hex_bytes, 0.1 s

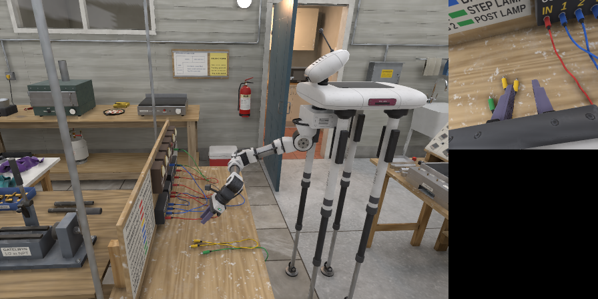R -87 782 1070, -64 77 -10, -13 2 99, 32. Base. Camera 889, 0 37 93, 100 -1 0

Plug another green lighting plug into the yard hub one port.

7596F38078237F87E2B65800800800
